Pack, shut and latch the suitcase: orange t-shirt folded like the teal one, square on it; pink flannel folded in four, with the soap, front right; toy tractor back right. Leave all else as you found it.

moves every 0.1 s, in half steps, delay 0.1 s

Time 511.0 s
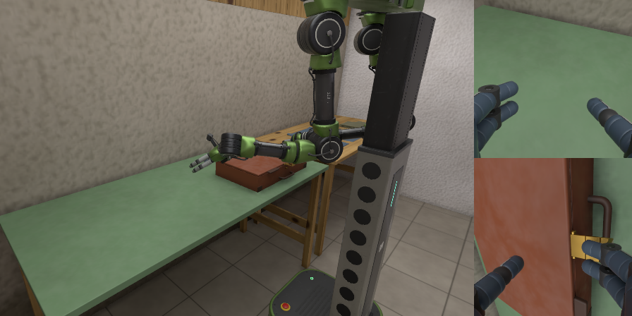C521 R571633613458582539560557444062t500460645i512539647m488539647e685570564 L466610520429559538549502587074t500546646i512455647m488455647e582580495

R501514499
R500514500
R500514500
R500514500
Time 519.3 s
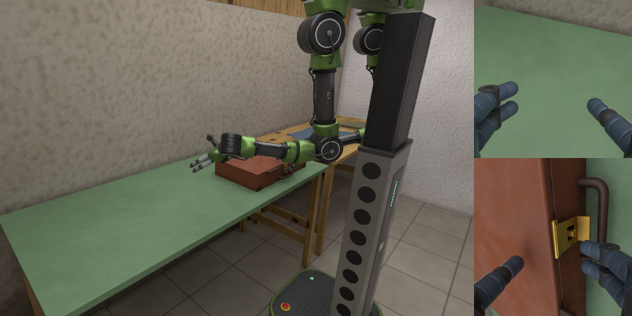C521 R565643609457581540560558445061t500460645i512538646m488538646e678574571 L466610520429559538549502587074t500546646i512455647m488455647e582580495

R467498462m500501500
R467498462
R467498465
R467498465
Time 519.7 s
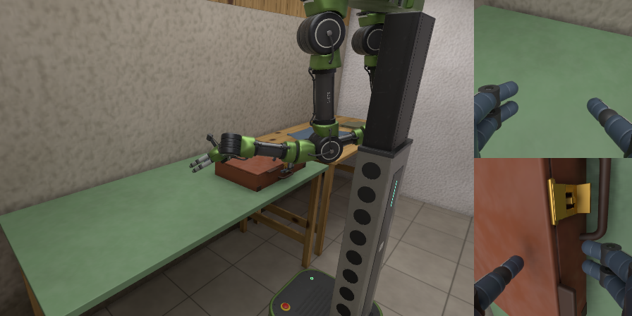C521 R559642602457581540560558445062t500460645i512539647m488539646e673576576 L466610520429559538549502587074t500546646i512455647m488455647e582580495

R464498468
R464498470
R463498475
R465498478
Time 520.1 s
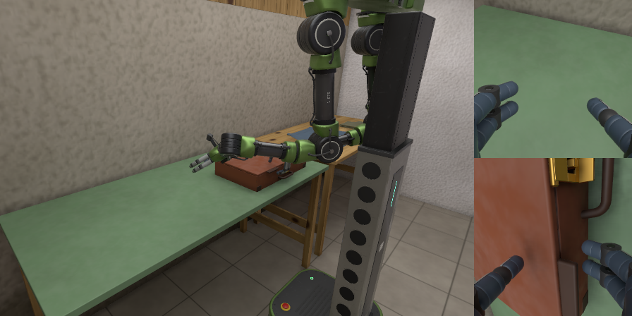C521 R552642597457581540560558445062t500460645i512539647m488539646e667578578 L465610520429559538549502587074t500546646i512455647m488455647e582580495

R468496483
R474494489
R480494496
R489496500
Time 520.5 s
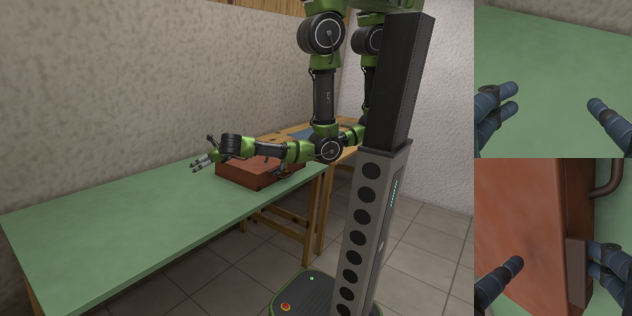C521 R547642595457581539560558445062t500460645i512539647m488539646e662579577 L465610520429559538549502587074t500546646i512455647m488455647e582580495

hold
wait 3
R501498499
R501496499
R501494499
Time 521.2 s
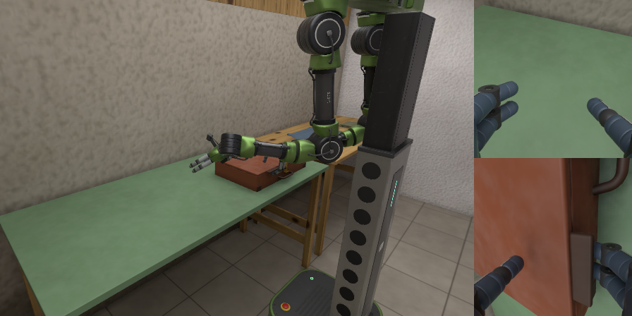C521 R546641595457581539560558445062t500460645i512539647m488539646e662579577 L465610520429559538549502587074t500546646i512455647m488455647e582580495

R503494500
R503494500
R501494499
R501492499m500499500
